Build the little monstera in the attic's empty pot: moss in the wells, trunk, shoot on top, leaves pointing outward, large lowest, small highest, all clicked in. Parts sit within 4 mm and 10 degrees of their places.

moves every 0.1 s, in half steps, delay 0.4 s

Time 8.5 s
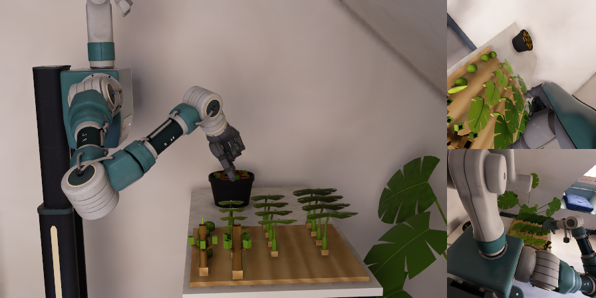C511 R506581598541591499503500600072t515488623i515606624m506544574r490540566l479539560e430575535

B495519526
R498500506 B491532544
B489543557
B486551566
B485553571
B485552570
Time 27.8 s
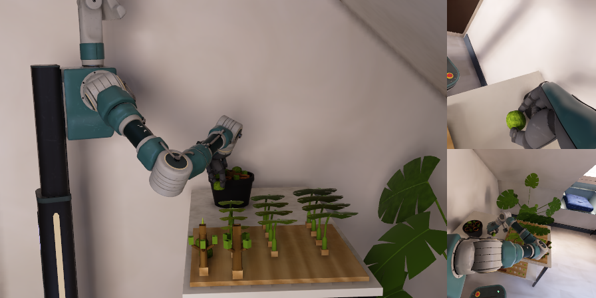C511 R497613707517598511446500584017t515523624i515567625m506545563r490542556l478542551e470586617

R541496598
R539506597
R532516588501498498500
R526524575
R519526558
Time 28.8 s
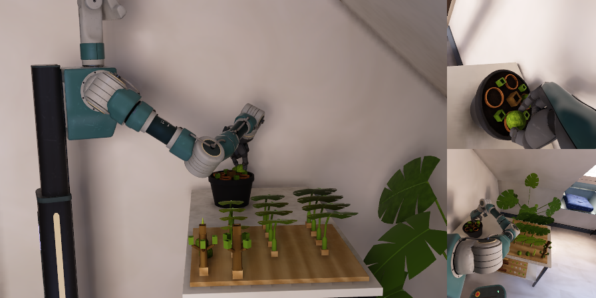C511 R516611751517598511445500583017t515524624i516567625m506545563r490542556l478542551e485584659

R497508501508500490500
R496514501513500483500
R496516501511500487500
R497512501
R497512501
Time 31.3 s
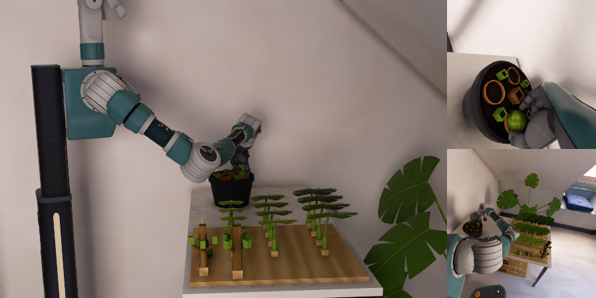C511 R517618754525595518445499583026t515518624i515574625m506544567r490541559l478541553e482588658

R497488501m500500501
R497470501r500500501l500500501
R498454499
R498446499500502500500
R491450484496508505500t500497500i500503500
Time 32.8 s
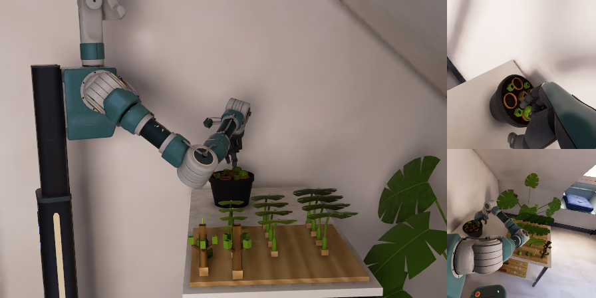C511 R505603730510599504473499596032t515514624i515579625m506543574r490540566l478539559e481587640

R461518415499534521500
R461518415501534520500
R463520416502534518500
R463520416502534518500
R464520419503534516500e420436409
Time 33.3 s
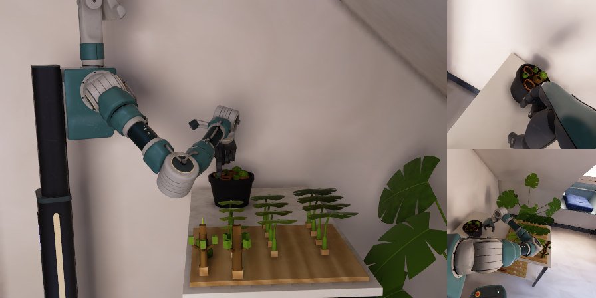C511 R495607707492600501503499600032t515514624i515579625m506543574r490540566l478539559e469587616

R468520424503532514500e428420418
R474520437502528511500e446408431
R479518448503524510500e455418449
R479516452503522510500e438466467
R478520445504526508500e399524484
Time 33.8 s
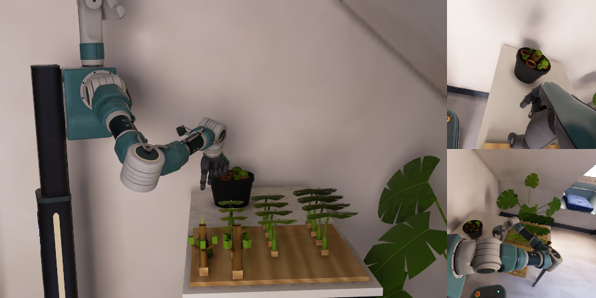C511 R485612683478597510536499593032t515514624i515579625m506543574r490540566l478539559e446572586

R477524436504532508500e372550496
R478526432504536508500
R481526436502536505500
R487526438501536503500
R490526439499536502500e396530528
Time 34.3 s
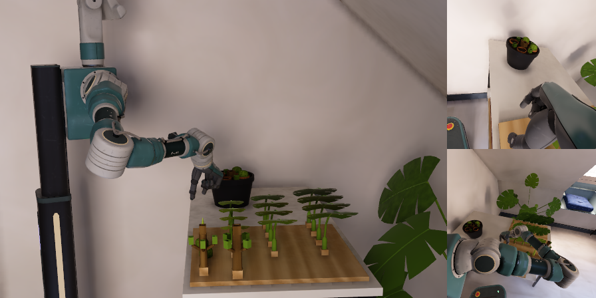C511 R480616671474595518555499584032t515514624i515579625m506543574r490540566l478539559e432564579

R493528444499538502500e404540542
R497526450498538499500e411548552
R502524454494538498500e426548556
R507522458494538498500e442536547
R509520463492536497500
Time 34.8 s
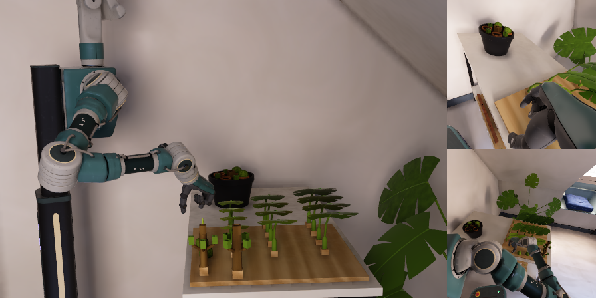C511 R477622652479593530581500558032t515514624i515579625m506543574r490540566l478539559e396575585

R512518468492534499500
R513516475492530499500
R515514478492526497500
R513512481492524497500
R513510483492524499500
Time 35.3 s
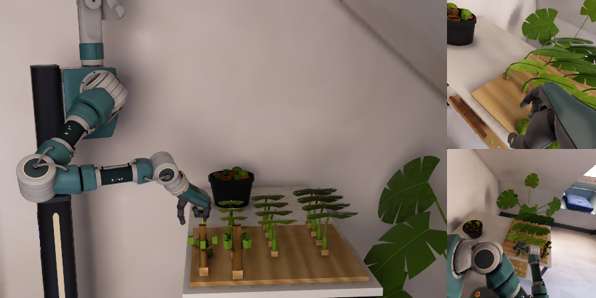C511 R478627642490595530595500531032t515514624i515579625m506543574r490540566l478539559e383583594

R511508487492520499500
R510506489494516500500
R507506494496510501500
hold
hold
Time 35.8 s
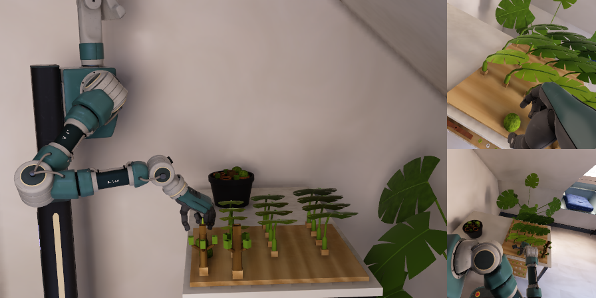C511 R482630636498597526600500508032t515514624i515579625m506543574r490540566l478539559e379588601

hold
hold
hold
R501502504
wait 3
R498514506
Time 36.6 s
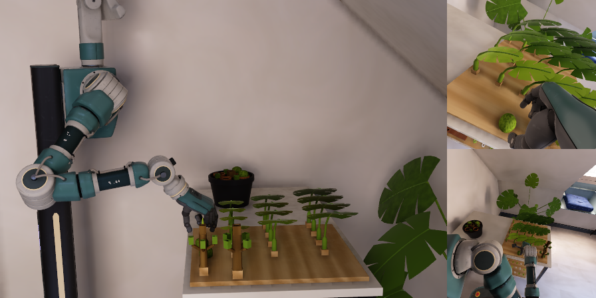C511 R483631635499597524600501502032t515514624i515579625m506543574r490540566l478539559e379591603

R498528510
R500534513
R500534511
R500530511
R499524508501500498500
R500514506
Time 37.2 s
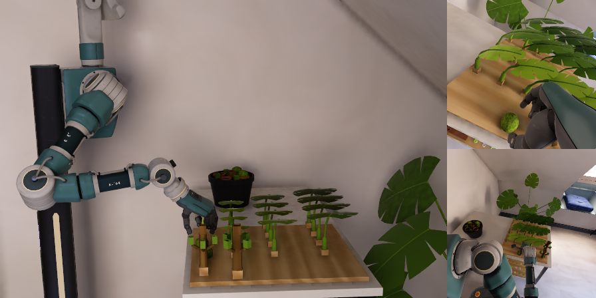C511 R483634636499597524600501502032t515514624i515579625m506543574r490540566l478539559e379592605

hold
hold
R499502502t500504500i500498500
Rt500506500i500495500
hold
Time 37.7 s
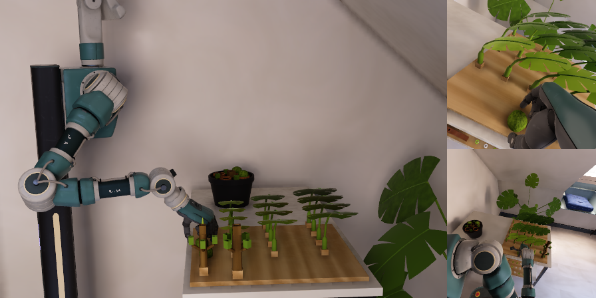C511 R483640638499597524600500502032t515514624i515579625m506543574r490540566l478539559e378594607

Rt500504500i500496500
Rt500503500i500496500
Rt500503500i500496500
Rt500503500i500496500
Rt500503500i500496500
Rt500501500i500499500
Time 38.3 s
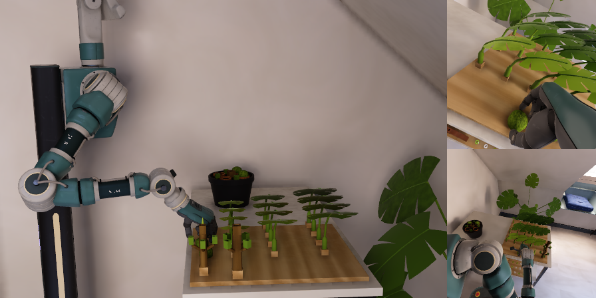C511 R483640638500597524600500502024t515520624i515574625m506543574r490540566l478539559e378594607

Rt500505499i500495499m500500499r500500499l501500499
R499500502t501508498i501492498m500500497r500500497l501500497
R499490502
R499476502502500501500t500508499i501492499m500500497r500500497l501500497
R492470510508498501500t500506499m500500497r500500497l501501497
R486472520515494501500m500500497
R480480537523490502500t500503500i500497500m500500497r500500497l500500498
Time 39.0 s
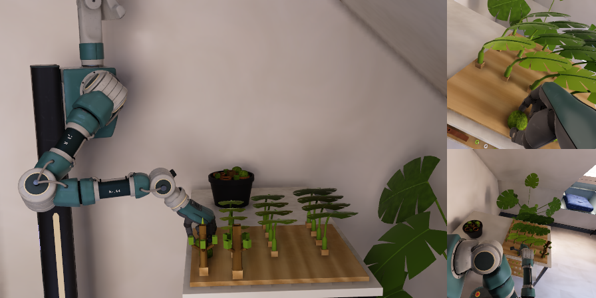C511 R483640638500597524600500502018t515524624i515570625m507544573r490540565l479539558e378594607

R477490551529488502500t499499502i499500501m500500506r500500505l500499505
R482496544523490502500t499499502i499500501
R492500521511496500500t500501501i500499501
Rt500505500i500497500
Rt500505500i500496500
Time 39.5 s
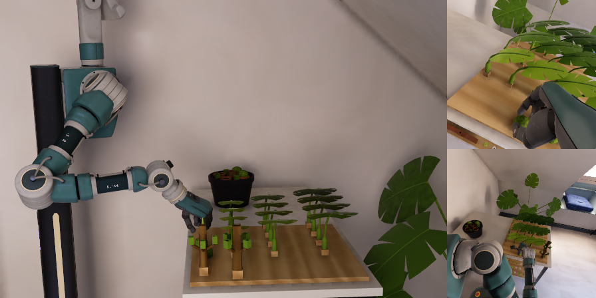C511 R480633644497593536600501507005t516532623i516561624m507543568r490540560l479540554e377590604

Rt500505500i500495500
Rt500504500
Rt500504500i501495500
R498500499t500497500i500503500
R492494486t500490500i499510500
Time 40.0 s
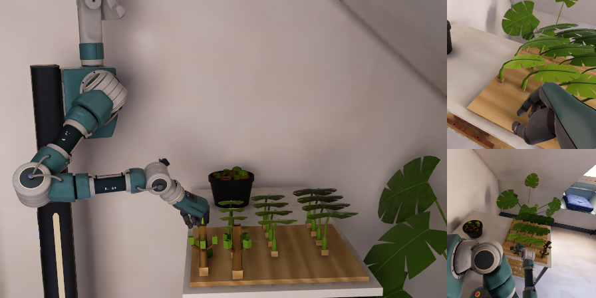C511 R478633648496590543599500510001t515535624i516559625m507543574r490540566l479539559e376590604

R488488468500498500500t500484500i499516500
R495484449496502501500t500482500i499518500
R506486443487506500500t500485500i500515500e497492497
R518496457479508499500e506524519
R525506479475508497500i500504500e517536523
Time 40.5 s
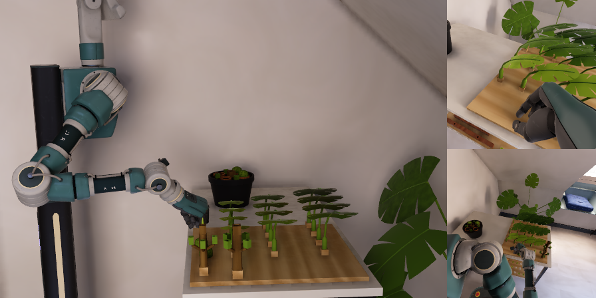C511 R478632647496590543599500510002t515535624i516559625m507544575r490540566l479539559e375589604

R525510494479508499500
R521506501483506500500
R512502502489504500500
hold
hold
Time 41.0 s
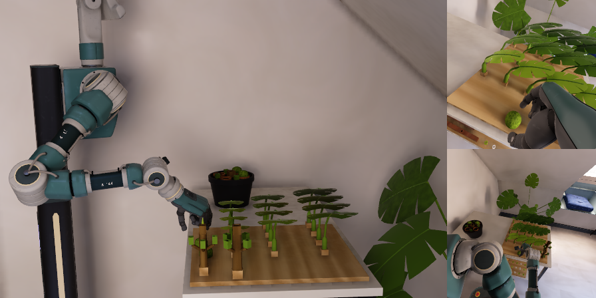C511 R480630635498595532600500506032t515515625i515579626m507544575r490540566l479539559e376589604

R498516506
R498530510
R500536513
R499536515
R498532512
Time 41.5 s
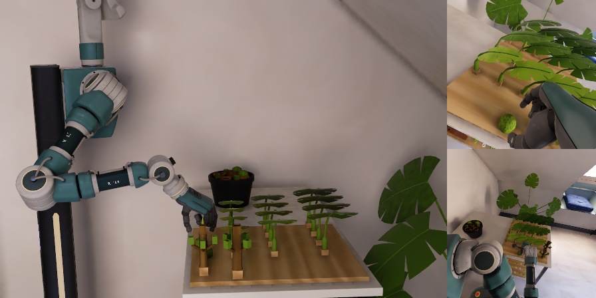C511 R483631635499597524600501502032t515514624i515579626m507544575r490540566l479539559e379592605

R498528510
hold
hold
R499502502
Rt500506500i500495500
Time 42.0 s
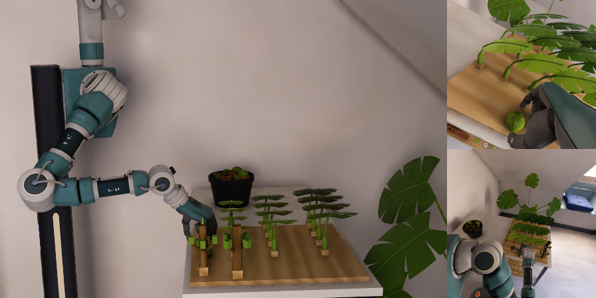C511 R483639637499597524600501502032t515514624i515579626m507544575r490540566l479539559e378595609

hold
Rt500506500i500495500
Rt500505500i500494500
Rt500504500i500494500
Rt500504500i500494500
Rt500502499i500497499
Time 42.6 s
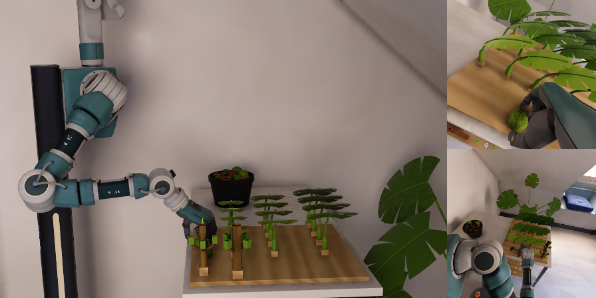C511 R483641638499597524600500503026t515518625i515576626m507544575r490540566l479539559e378595609

Rt500506498i500493498m500500498r500500498l500501499
Rt500509498i501491498m500500497r500500497l500500497
Rm500500497
R500494500m500500497r500500497l501500497
R500482500t501505499i501495499m500500497r500500497
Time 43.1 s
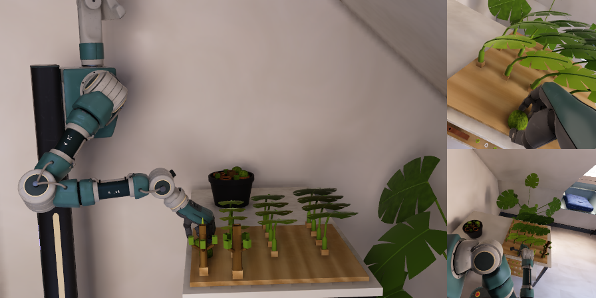C511 R483641638499597524600500502020t515522625i515571626m507544575r490540566l479539559e378595609

R497472508503500499500t501503500i500498500m500500497r500500497l500501498
R491470518511496500500m500500497r500501498
R485476531519492501500
R480486544527488501500t500504499i500495499
R477494562531488503500t499503499i500496499m500500501
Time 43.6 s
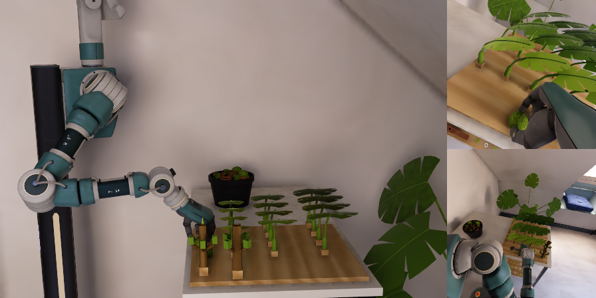C511 R483639637499597524600501502017t515524624i516568625m507544570r490540562l479539556e378595609

R477498579535486504500t499503499i500496499m500500501
R483498594535486504500t500502501i500498501m499500507r500499506l500499505
R489498605530486505500t500501501
R496496609526488503500t500501501i500498501e526538529
R503492610522488504500t500504500i500495500e533544533
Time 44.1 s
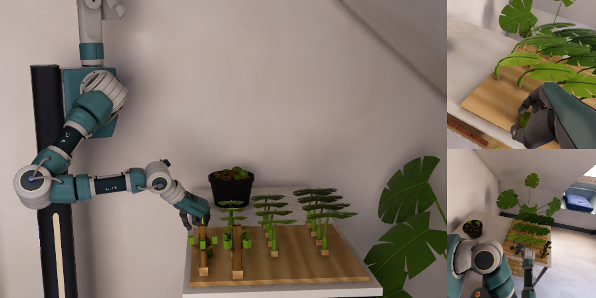C511 R478633649495590544599500511011t515528623i515564625m507544568r490541560l479540554e376592607

R504492587516490504500t500504500i501494500e532538529
R502496546t500504500i501494500
Rt500504500i501494500
Rt500504500i501494499
R499502502t499504500i500495499
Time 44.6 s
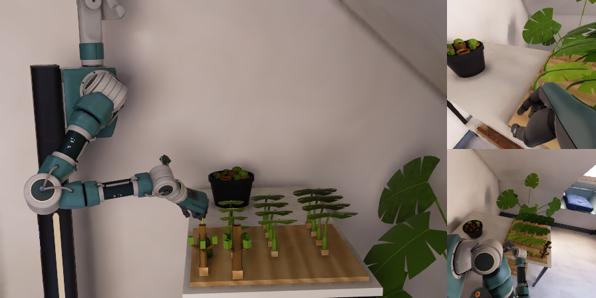C511 R476631674486577562598500522007t515530624i516561626m506544574r491540566l478539559e381599612

R499502497t500497500i499506500
R497502480498502499500t500491500i498514500
R494504459496506499500t500485500i498519500
R492504440496510499500t500483500i499519500
R493502427494512500500t500486500i500515500
